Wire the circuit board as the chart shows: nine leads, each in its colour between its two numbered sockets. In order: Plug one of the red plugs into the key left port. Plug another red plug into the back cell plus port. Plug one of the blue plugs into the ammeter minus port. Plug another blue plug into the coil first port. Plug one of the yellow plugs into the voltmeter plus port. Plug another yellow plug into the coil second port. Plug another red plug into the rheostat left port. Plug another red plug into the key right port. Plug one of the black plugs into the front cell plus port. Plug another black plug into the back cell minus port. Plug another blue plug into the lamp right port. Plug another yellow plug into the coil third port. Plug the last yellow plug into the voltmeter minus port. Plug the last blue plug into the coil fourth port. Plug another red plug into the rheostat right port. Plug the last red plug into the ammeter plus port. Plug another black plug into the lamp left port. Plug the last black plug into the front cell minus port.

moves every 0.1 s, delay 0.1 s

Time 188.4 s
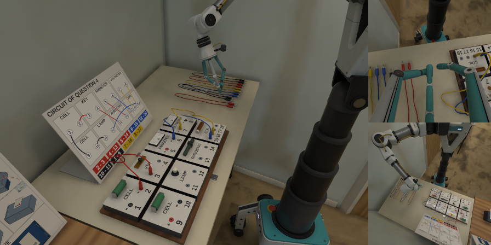C536 R541644509541587471415524452020t500498698i523513699m518490678e579528558

R507539539503510477500
R506541540503510478500
R508542537503508482500
R509540532502506488500e479546469
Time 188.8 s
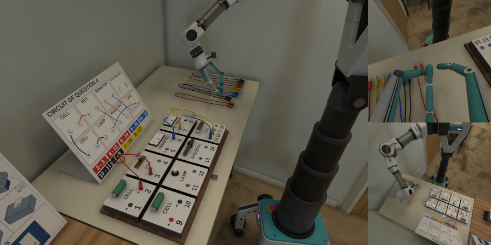C536 R544656522558575467420546462020t500498698i523513699m518490678e569541549

R510535522502503493500
R510529513
R507519505
hold
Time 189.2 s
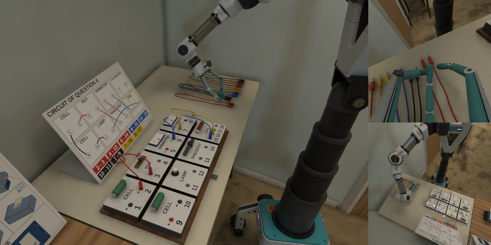C536 R547667529563570466423553466020t500498698i523513699m518490678e566551542

hold
hold
hold
R508501494
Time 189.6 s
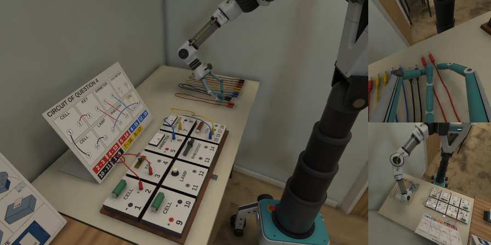C536 R547669529563570466423554466020t500498698i523513699m518490678e566552542

R515505489500500501500
R522509485
R523511484
R520511487
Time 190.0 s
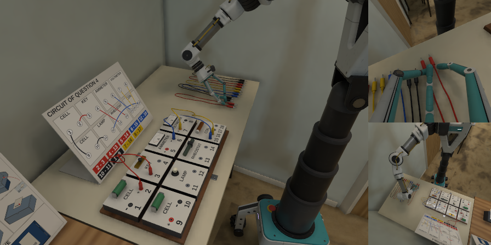C536 R553672526563570466422553466020t500498698i523513699m518490678e569551545

R515509491
R509506495
hold
R502500498
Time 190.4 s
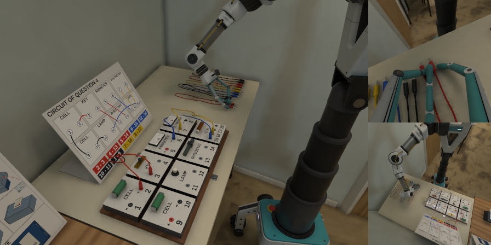C536 R556674524563570466422553466020t500498698i523513699m518490678e570552546

Rt500501499
Rt500502499
hold
Rt500501500i490494499
Ri485491495
Ri485491495
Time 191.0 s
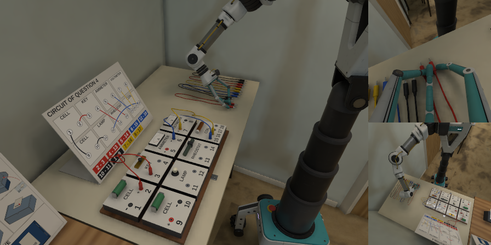C536 R556674524563570466422553466016t500498697i518510698m518490678e570552546

Rt500502501i485492495
Rt500504500i485492494
Rt500507499
Rt500510497
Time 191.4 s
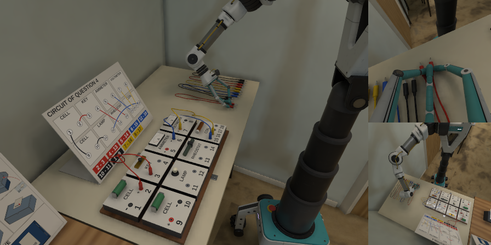C536 R556674524563570466422553466015t500496699i515509697m518490678e570552546

Rt500512495
Rt500513494
Rt500512494
hold
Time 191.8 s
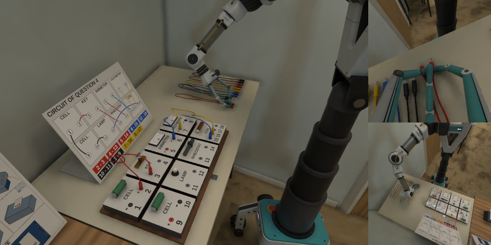C536 R556674524563570466422553466014t500498698i515510697m518490678e570552546

hold
hold
R500490497e498493501
R498479493
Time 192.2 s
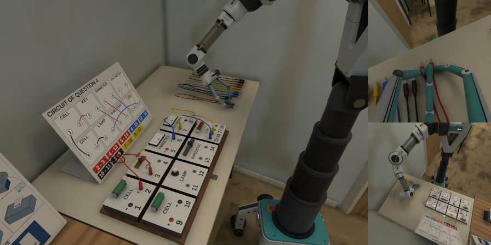C536 R556674524563570466422553466014t500499697i515511697m518490678e570552546

R495465483502500503500e506474515
R492456472504500506500e514469522
R489449459507500510500
R487447450510500515500
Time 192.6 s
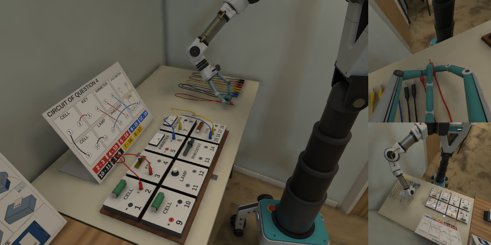C536 R553663517559575469420550468014t500500697i516511697m518490678e574542552

R486447445512500518500
R486450443513500520500
R487454443513500521500
R487459444513500521500e502480502
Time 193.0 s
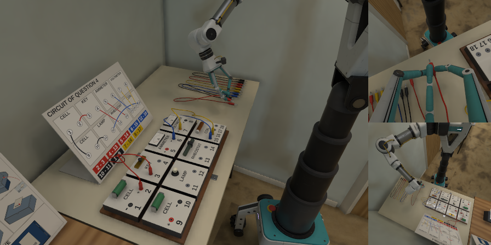C536 R547648501542589481411537474014t500500697i516511697m518490678e577528556

R487466444513501521500
R486471444513501521500
R485476443514501522500
R486480443514500522500
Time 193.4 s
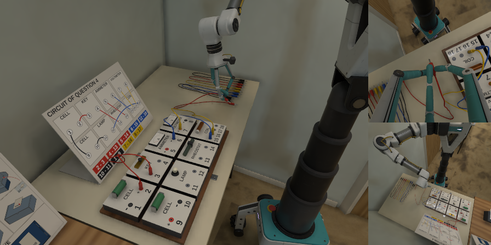C536 R541639485521598496404519478014t500500697i516511697m518490678e572524553

R487484442514500522500
R487487442513500522500
R486491441513500522500e451504444
R486494441513500522500
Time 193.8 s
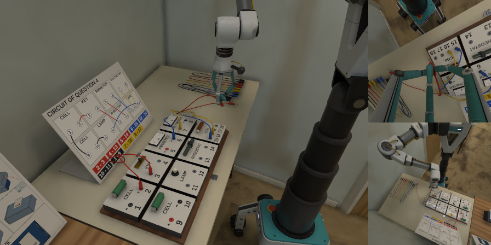C536 R534635468497599512402500480014t500500697i516511697m518490678e558524539

R485497440514500522500
R485499438514500522500
R484501437514500522500e461518408
R483502435514500522500e468518401
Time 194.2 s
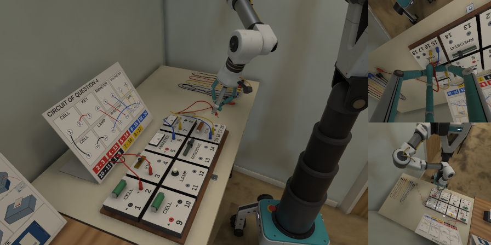C536 R527634450475593527404480478014t500500697i516511697m518490678e542528513

R482505432514500522500e477521397
R482510431513500522500e487525396
R484520436512500521500
R487530445511500518500
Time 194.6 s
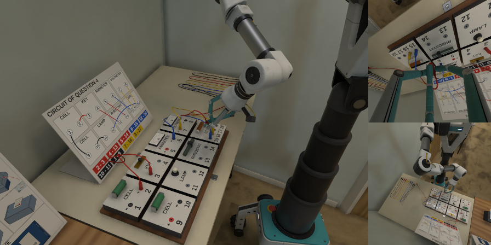C536 R520636430455579541411463474014t500500697i516511697m518490678e536536479

R491539462508499513500
R495541477505499508500
R498537490
R500530497
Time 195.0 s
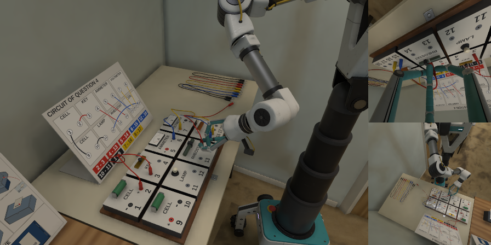C536 R516648421446570547416455471014t500500697i516511697m518490678e539548462

R501519499e505517499
hold
hold
hold
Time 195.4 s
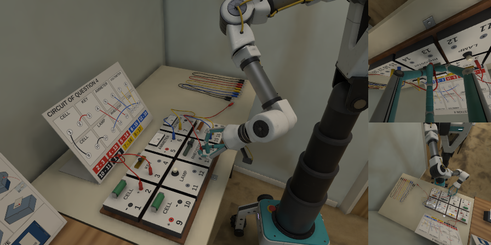C536 R516653421446570547416455470014t500500697i516511697m518490678e540552462

hold
hold
hold
hold
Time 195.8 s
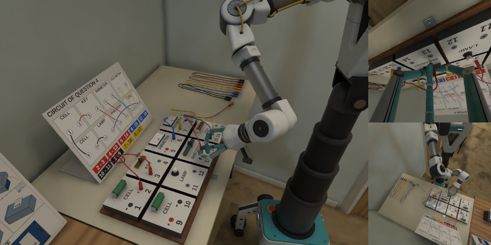C536 R516653421446570546416455470014t500500697i516511697m518490678e540552462

hold
hold
hold
hold
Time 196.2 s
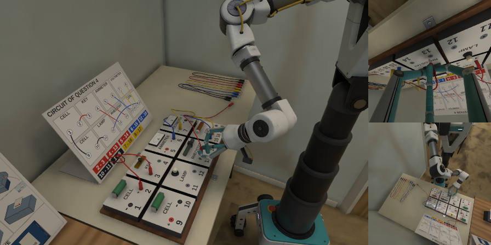C536 R516653421446570546416455470014t500500697i516511697m518490678e540552462

hold
hold
hold
hold
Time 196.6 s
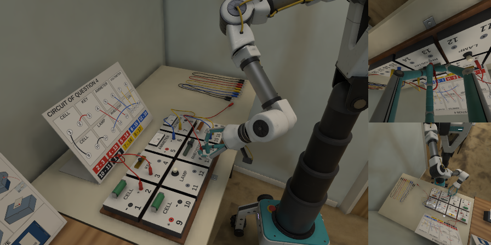C536 R516653421446570546416455470014t500500697i516511697m518490678e540552462

hold
hold
R501499499499500501500
R501501500495500505500
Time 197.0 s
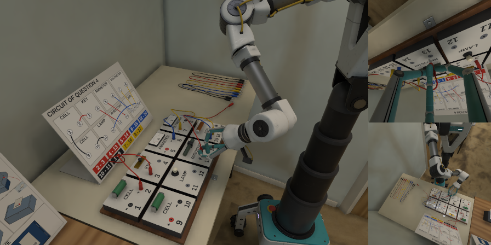C536 R516653421446570546416454470014t500500697i516511697m518490678e540552462

R502503502490500508500
R503504503487500509500
R503503503488500508500
R503503502492500506500
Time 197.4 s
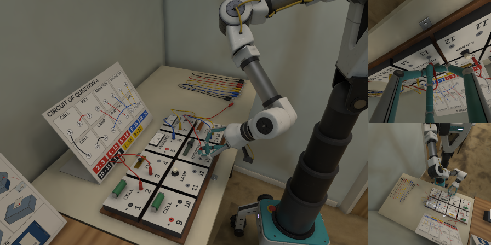C536 R516654421440570538420444476014t500500697i516511697m518490678e540554467

R502503500
R501504499
R500504499
R501504499
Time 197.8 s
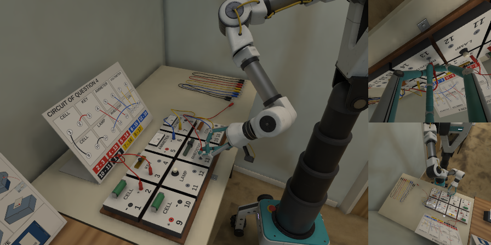C536 R516656421438569536422441478014t500500697i516511697m518490678e541555468

R501503499
hold
hold
hold
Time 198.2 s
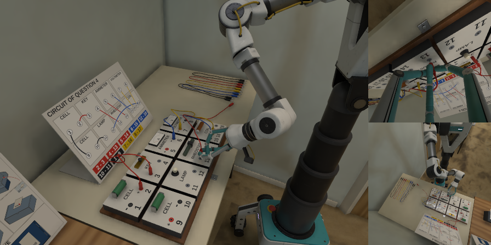C536 R516657421437569536422441478014t500501697i516511697m518490678e541556468

hold
hold
R501500499
hold
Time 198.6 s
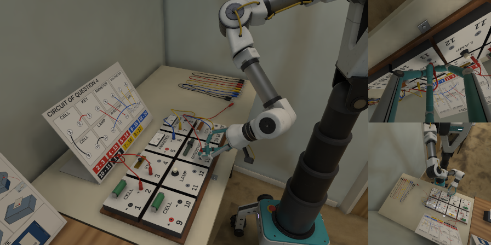C536 R516657421438569536422441478014t500501696i516511697m518490678e541556468

hold
R502504499
R502508499e503510503
R502509499e505515506
R502507499e505515508
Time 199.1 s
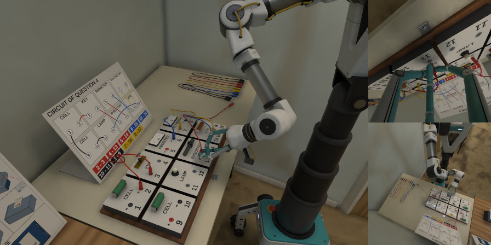C536 R517658421437569536422441478016t500502696i515513697m518490678e542558468

R501504500e504511507
Re502506504
hold
hold
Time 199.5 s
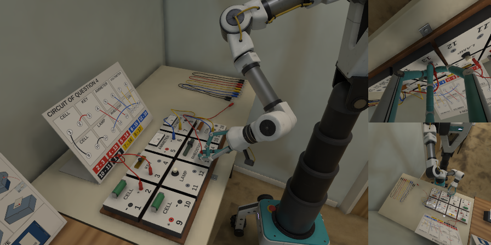C536 R517659421437569536422441478016t500503696i515514697m519490678e542561470

Rt500492504i507504500
Rt500489505i509505500
Rt500487505i509505499
R500500499500500500500t500497501i504501501
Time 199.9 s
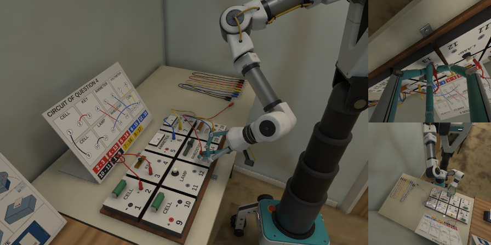C536 R517660421438569536422441478026t500492700i523518697m518490678e543561470

Rt500505498i499496502
Rt500507497i497495502
Rt500505498i497496502
Ri498497501
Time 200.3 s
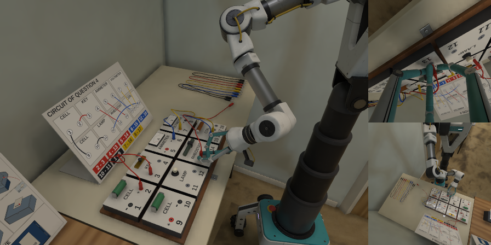C536 R517660421438570536422441478020t500497698i522514699m518490678e543561470

hold
Ri500499500
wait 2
R501496500499500501500
R501492501
R501488501498500501500
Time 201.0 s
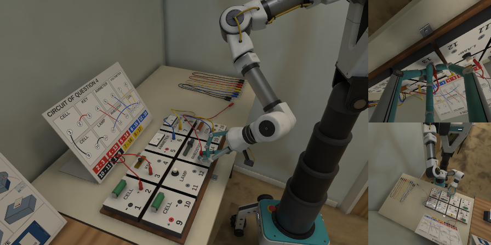C536 R517659421437570535422441479019t500498698i521512699m518490678e542561471

R500487500498500501500
R499488498498500501500
R499491497498500501500
hold
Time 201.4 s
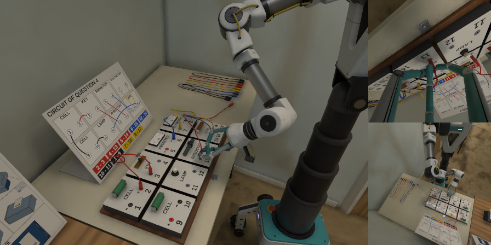C536 R517656421437570534423440480018t500498698i521512699m518490678e542559473

R500498498499500501500
hold
hold
R501499499
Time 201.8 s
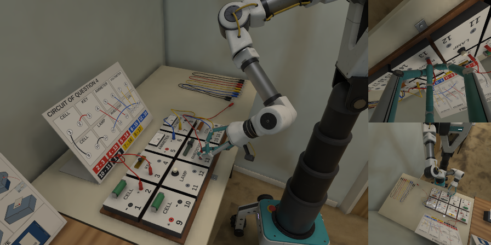C536 R516655421436570533423439481018t500498698i521512699m518490678e542559473

hold
Ri488493496
hold
Ri488493496
Rt500501499i489493495
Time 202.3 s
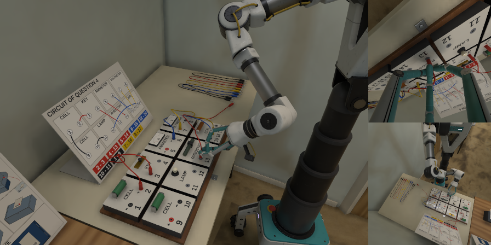C536 R516655421436570533423439481013t500498698i513508697m518490678e541559473

Rt500502499
Rt500503499i489494496
Rt500505498
Rt500506498
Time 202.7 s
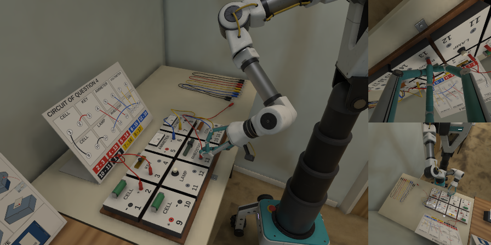C536 R516655421436570533423439481012t500497698i512507696m518490678e541559473

Rt500507498
hold
hold
hold
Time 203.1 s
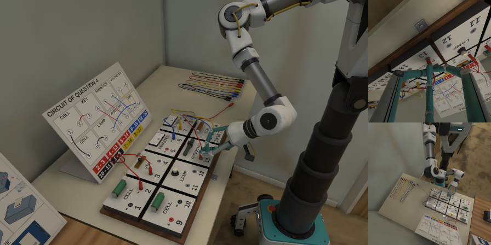C536 R516655421436570533423439481012t500498698i512508697m518490678e542559473

R500501498t500500499
R500503498
R500505498t500501499
R501506498t500502499
R501507498t500502500
R501508498t500501501
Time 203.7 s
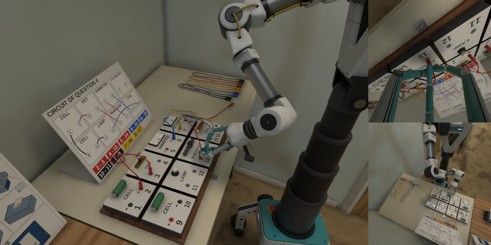C536 R516656421436569533424438481012t500499696i513509697m518490678e542560472

R501508498e501502497
R500509498
R500510498t500494502
R500511498t500490504
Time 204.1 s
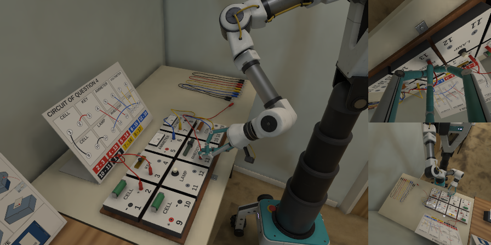C536 R516657421435569533424438481014t500503696i513511697m518491678e542560471

R500512499t500486505
R500512499t500482506
R499512499t500478508
R498508500
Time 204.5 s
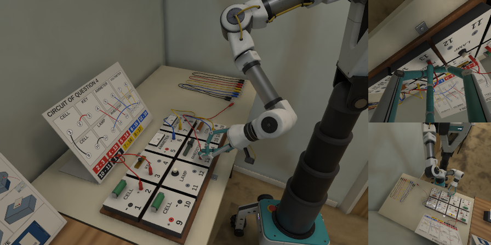C536 R516659420435569532424438481018t500488701i505513694m518490678e543561471

R501502503t500507498
R502498504t500515495
Rt500514495
R500498504t500518493
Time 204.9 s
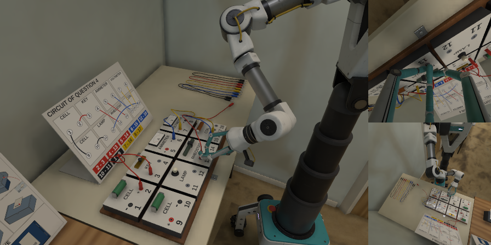C536 R516659419436569532424438480015t500490700i502512694m518490678e542561471

Rt500523490
Rt500525488
Rt500524489
Rt500520492
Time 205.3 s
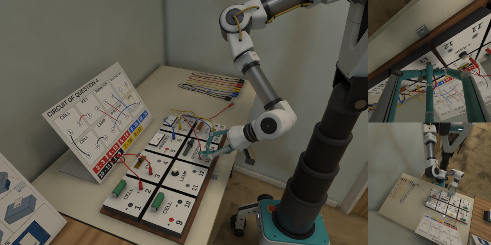C536 R517658420436570532423439481012t500501695i506515696m518490678e542561472

R500499500500500500500t500516495
hold
R499500500
hold
